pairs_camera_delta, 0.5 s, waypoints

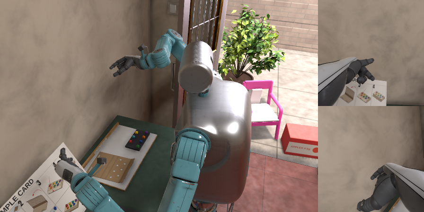R -199 -157 1223, -85 52 -5, -33 -45 83, 49, tips 15 3 124, 15 90 125, 6 44 74. L -292 190 958, -4 -9 99, 97 23 6, 0, tips 52 -87 90, 15 -62 128, 6 -44 74. Base. Camera 1117, 1 -82 -58

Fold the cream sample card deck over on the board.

R: position x=+15 y=+129 z=-11 rotation rx=-33.4 ry=+6.1 rz=-25.1 grip=-16 thumb thumb_x=+0 thumb_y=+10 thumb_z=+0 index index_x=+0 index_y=-12 index_z=+0 middle middle_x=+1 middle_y=+0 middle_z=+0 | L: position x=+11 y=+81 z=+120 rotation rx=-8.6 ry=+2.8 rz=-9.2 thumb thumb_x=-20 thumb_y=+42 thumb_z=-11 index index_x=-5 index_y=+5 index_z=-2 middle middle_x=+0 middle_y=+0 middle_z=+1
